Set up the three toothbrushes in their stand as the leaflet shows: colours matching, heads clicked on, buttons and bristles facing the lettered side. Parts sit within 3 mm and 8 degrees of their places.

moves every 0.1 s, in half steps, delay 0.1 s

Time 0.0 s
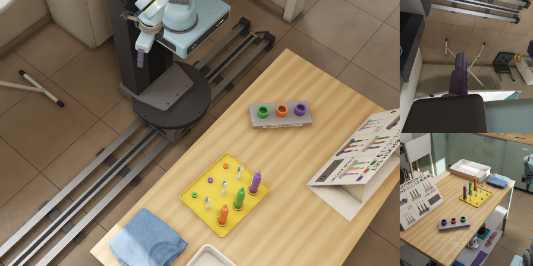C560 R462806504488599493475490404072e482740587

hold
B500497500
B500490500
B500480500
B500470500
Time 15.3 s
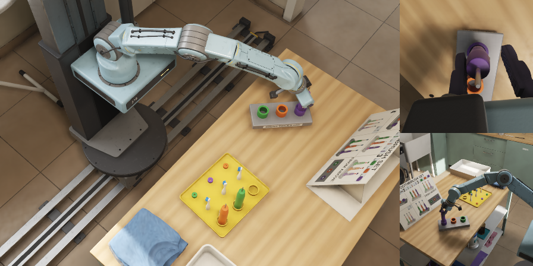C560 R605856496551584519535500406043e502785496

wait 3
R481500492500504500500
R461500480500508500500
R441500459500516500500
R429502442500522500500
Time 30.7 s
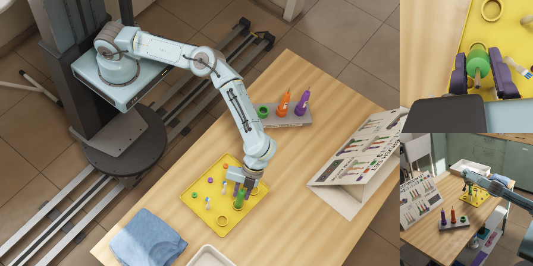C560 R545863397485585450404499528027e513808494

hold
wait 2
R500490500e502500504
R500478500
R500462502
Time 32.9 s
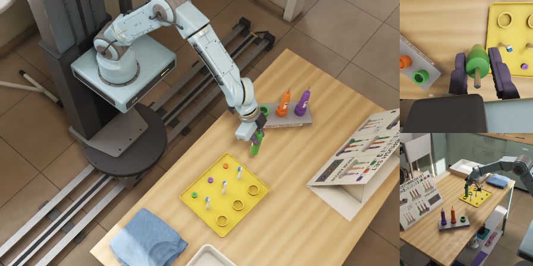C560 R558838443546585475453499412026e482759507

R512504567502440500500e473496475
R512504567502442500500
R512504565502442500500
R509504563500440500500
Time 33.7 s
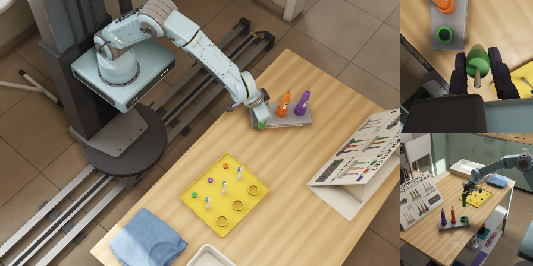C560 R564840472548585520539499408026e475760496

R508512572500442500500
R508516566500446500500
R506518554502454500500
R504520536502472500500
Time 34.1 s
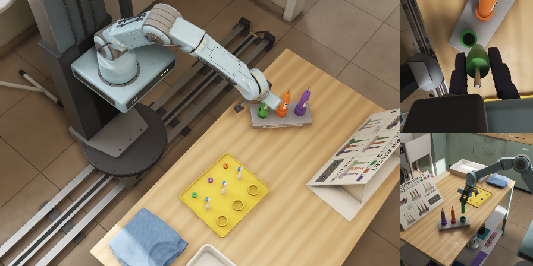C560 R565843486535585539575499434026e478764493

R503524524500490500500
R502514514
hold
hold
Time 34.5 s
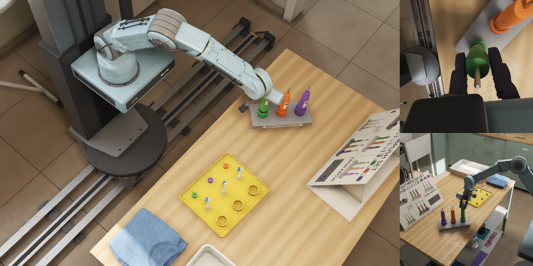C560 R566847492530585543583499444026e481767492

hold
hold
R500504500498496500500
R500508500498492500500
R500510500
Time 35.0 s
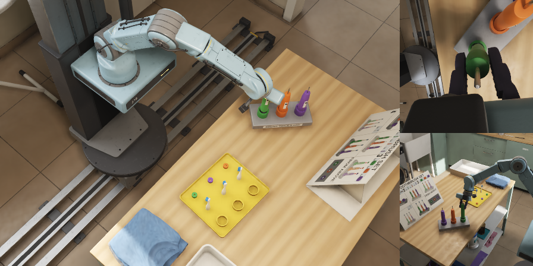C560 R566847492529585543584499445026e481767492

R500510500
R500510500
R500510500
R500512500
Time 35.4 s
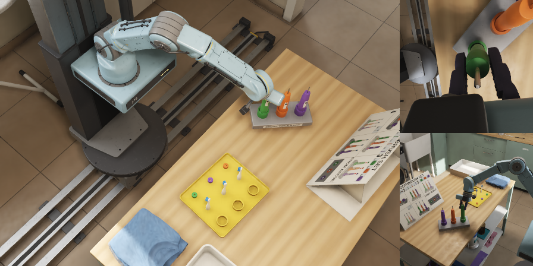C560 R566850492528585544585499447026e482768491

R500512500
R500510500
R500510500
R500510500
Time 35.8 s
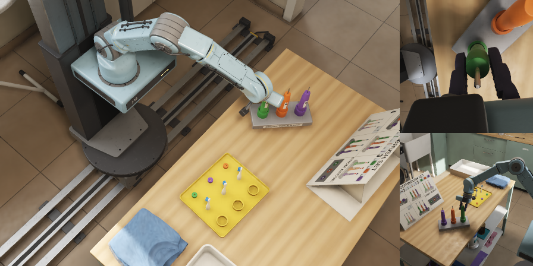C560 R566852492528585544585499447026e483769490

R500512500
R500512500
R500510498
R500508498
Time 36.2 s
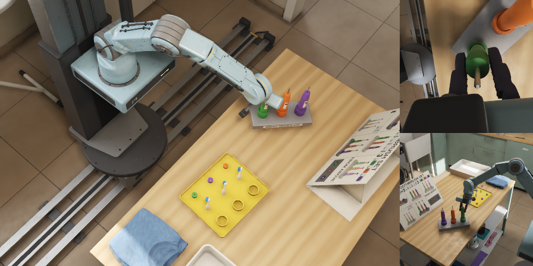C560 R566855492528585544585499447026e484770490

R500504500
hold
hold
R500500500500500500517
hold
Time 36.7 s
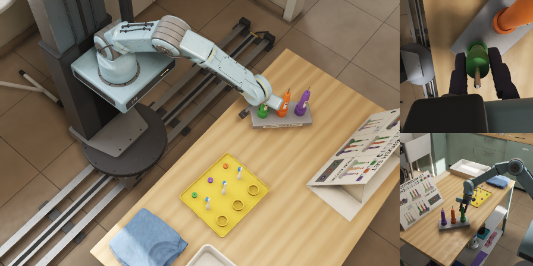C560 R566856492528585544585499447026e484771489

hold
hold
hold
hold
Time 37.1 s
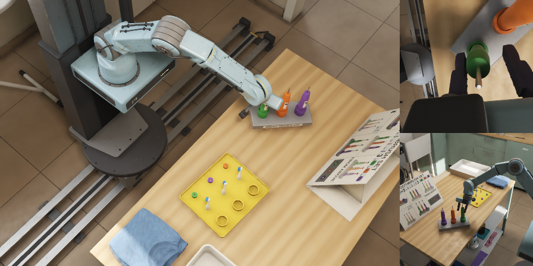C560 R566856492528585544585499447044e484771489

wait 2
R486498488
R471494473500504500500
R461494456500514500500
R455500443500524502497
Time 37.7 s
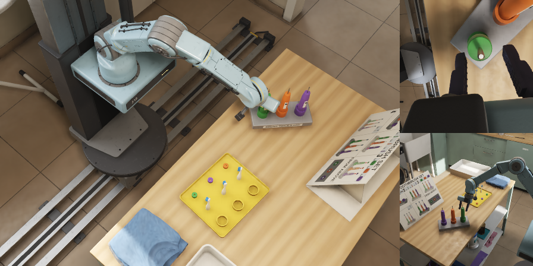C560 R562855488530585543583499445044e481770488

R452510435500538502500e463478494
R452518433498550502500
R449522429498556502500
R447522426498556502500
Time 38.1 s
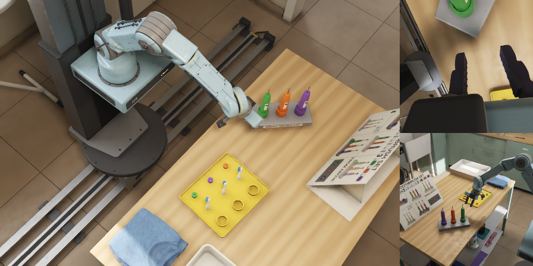C560 R551858474540586531562500421041e473765487

R443522424498556502500
R445522424498556502500
R445524424498556502500
R443524424498558502500
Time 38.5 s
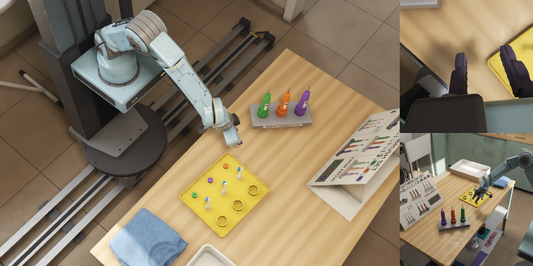C560 R539863457548587511522500403041e466762485

R443522426498556502500
R445524426500556504500
R443524424500556504500
R443524426500556504500
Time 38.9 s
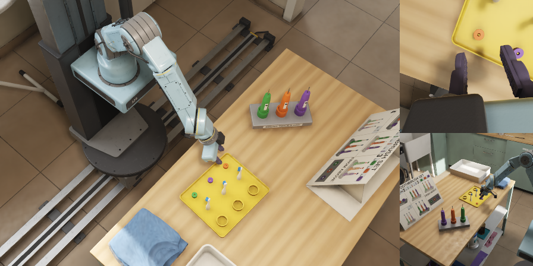C560 R526868440547588490479500402041e462762483

R441524426500556502500
R443524428500556502500
R443522430500554504500
R453518439500548504500
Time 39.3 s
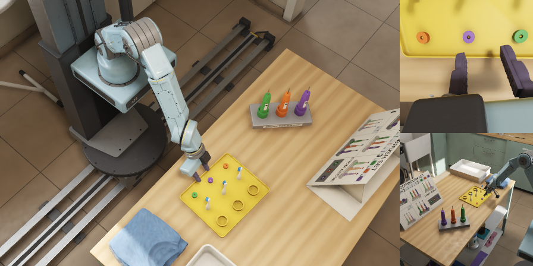C560 R513874424537589472440500420041e463764481

R464514454500536502500e533516504
R476510471500524502500
R488504485
hold
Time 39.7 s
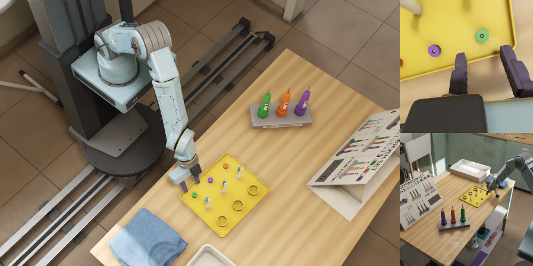C560 R505876415528589465422499437041e470767481

R500500500500500500500
hold
hold
hold
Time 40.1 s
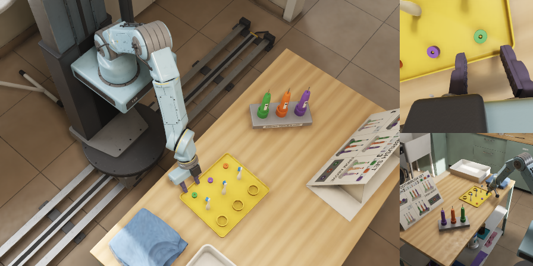C560 R505876415528589465422499437041e470767481

R503516490
R506532479500500500492
R509538473
R509532473498500500488
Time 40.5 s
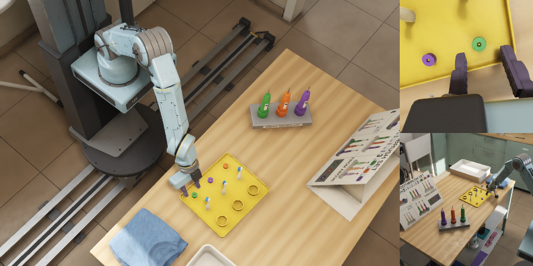C560 R506881412527590465422499437039e471770478

R504522481
R499510488
hold
hold
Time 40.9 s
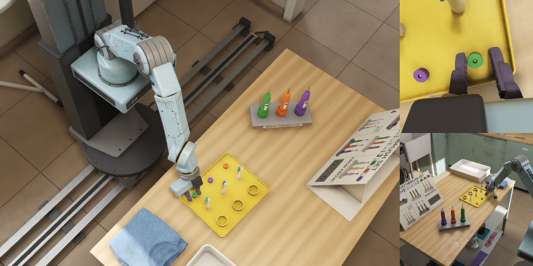C560 R507885408527589464422499437029e472775474

R500500500500500500472
hold
hold
hold
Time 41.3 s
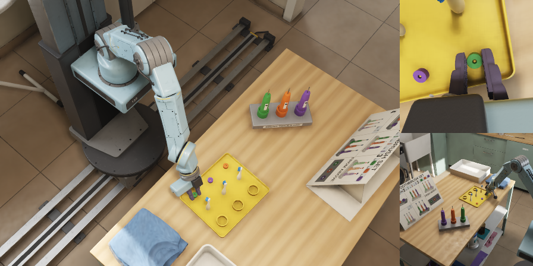C560 R507885408527589464422499437019e472775474

hold
hold
R500490500
R500480500
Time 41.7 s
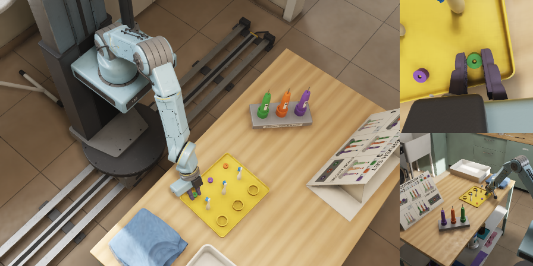C560 R507885408527589464422499437018e472775474

R502468502
R507460507
R524454529500496500500
R543456555500492500500
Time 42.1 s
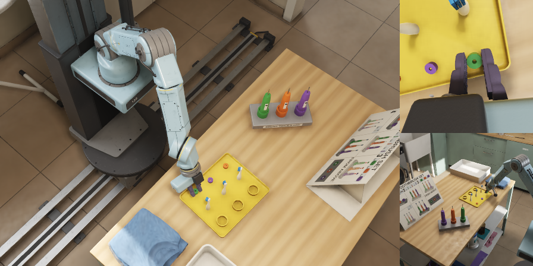C560 R508877409528589464423499437018e473772479

R552458568500488500500
R555460572500488500500
R555462574502488500500
R557462576500488500500e526476569
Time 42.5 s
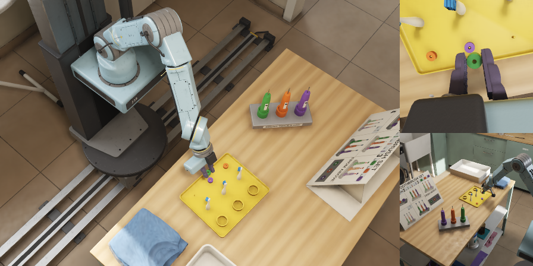C560 R520868424531589467428499430018e477764491

R557460574500488500500
R557460572500488500500
R555462572500488500500
R557460574500488500500
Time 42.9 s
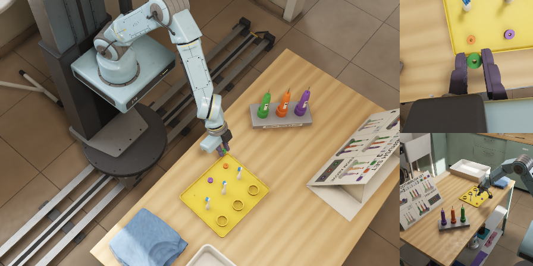C560 R532859441534589470435499424018e482759507

R557462574500488502500
R557462572500488500500
R557460574500488500500
R555460574500488500500
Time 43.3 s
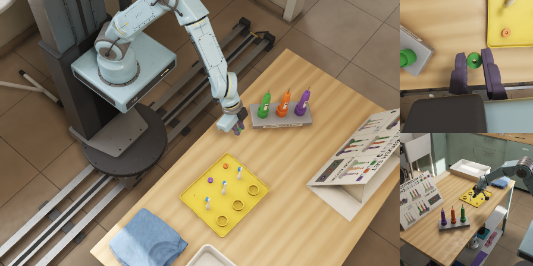C560 R545850457536589473442498418018e484756520

R557460574500488500500
R557460572500488500500e508498551
R557462572500486500500e508500549
R557462574500488500500
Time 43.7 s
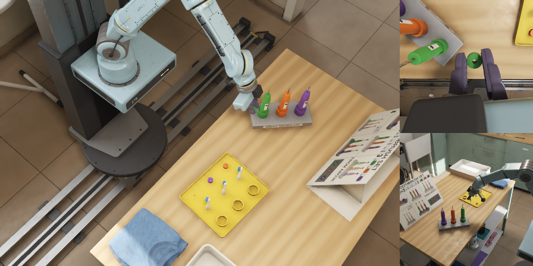C560 R558841474538589476450498413018e485755533

R552464568500488500500
R548472563500490500500
R536492546500494500500
R521510528500496500500
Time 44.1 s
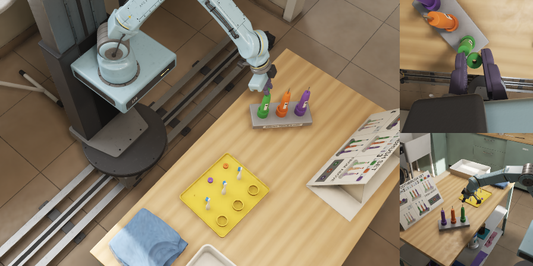C560 R569834488540589479457498410018e486755541

R509512511
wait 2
R500500500
hold
R500504500
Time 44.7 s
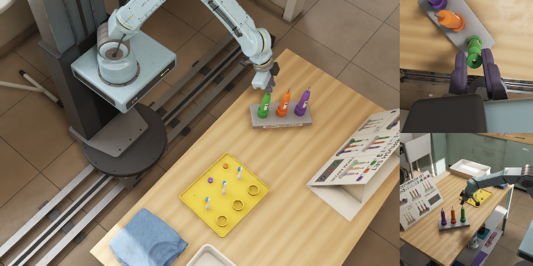C560 R571836491540589480459498409018e488756543

R500508500
R500510502
R500510502
R500512500
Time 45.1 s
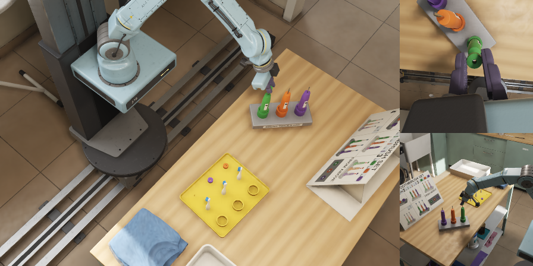C560 R571837491540589479459498409018e488757543

R500512498
R500510500
R500510500
R500512500
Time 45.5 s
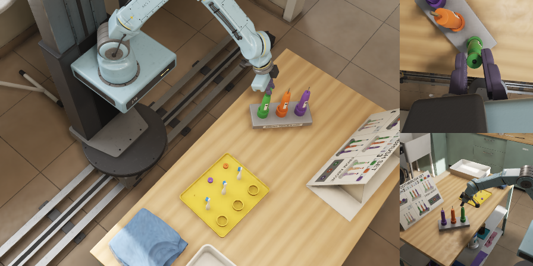C560 R571840491540589479459498409018e489757542

R500512500
R500512500
R500512500
R500512500
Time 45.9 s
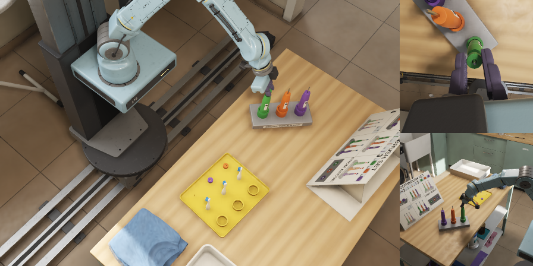C560 R571842491540589480458498409018e490758542

R500510500
R500510500
R500510500
R500506500
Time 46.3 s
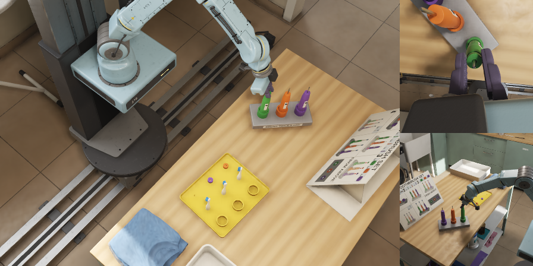C560 R571845491540589480459498409018e491759541

hold
hold
R500500500500500500517
hold
hold
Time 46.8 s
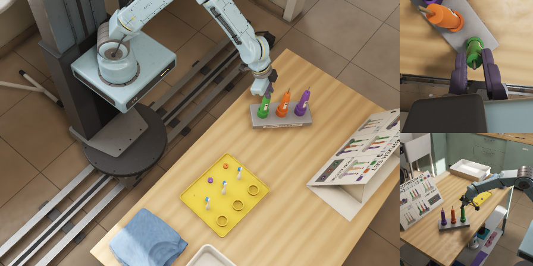C560 R571846491540589480459498409020e491759541

hold
hold
hold
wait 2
R485498512
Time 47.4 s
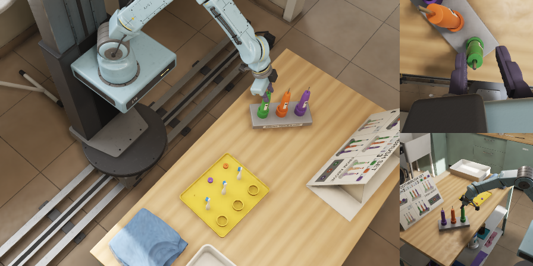C560 R571846491540589480459498409035e491759541

R468496520500500500505
R450506502500502500500
R440522471500506500500
R441538443500508500500
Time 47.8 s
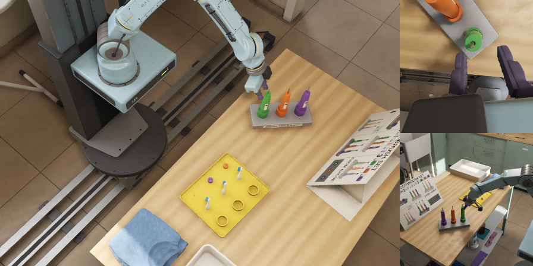C560 R565846493540589479458498409040e487755542

R447544430500508500500
R453548423500508500500
R453548423500508500500
R453548423500510500500
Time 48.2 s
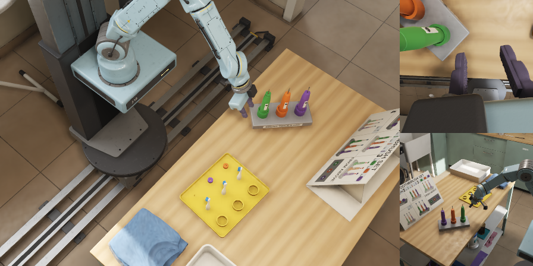C560 R553855478539589477452498412040e485755529

R452550421500510498500
R452548421500508498500
R452548421502508500500
R457546427500508500500
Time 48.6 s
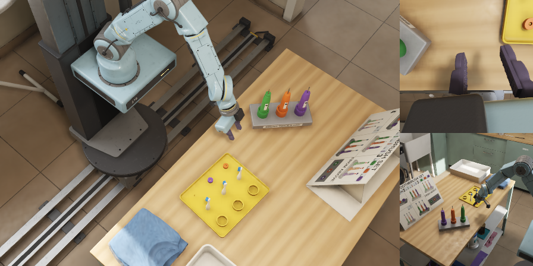C560 R542866461538589474446499416040e483758510

R460542432500508500500
R468530449500506500500
R480520468
R490510485500502500500
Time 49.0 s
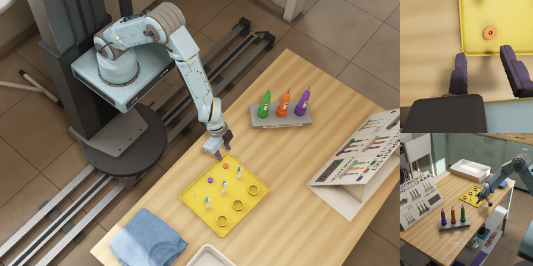C560 R533875446537589473442499419040e478764494

hold
hold
hold
R507514489
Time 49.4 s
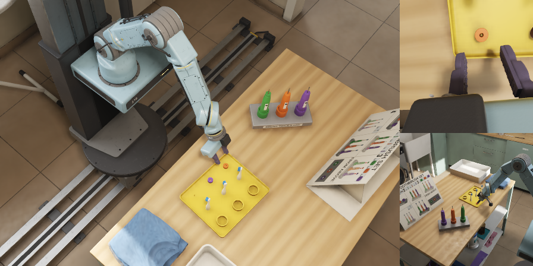C560 R532876444536589472441499419040e478764491

R512530478500500500492
R515538474
R515532474500500498488
R512522480
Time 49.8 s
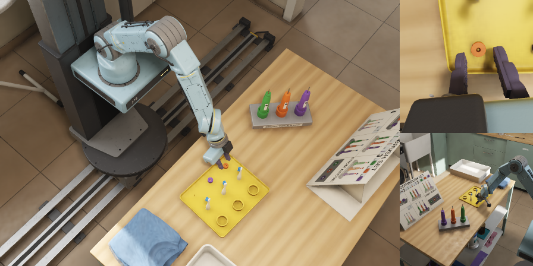C560 R534883440536589472441499419030e480769487

R503510488
hold
hold
hold
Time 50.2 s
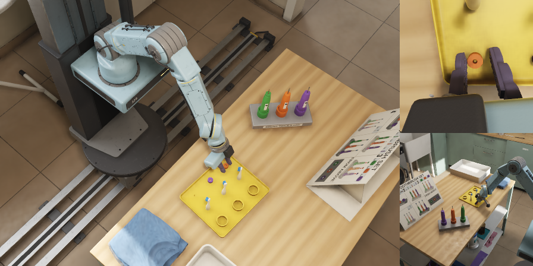C560 R535885437537589472441499419028e480773484

R500500500500500500472
hold
hold
hold
hold
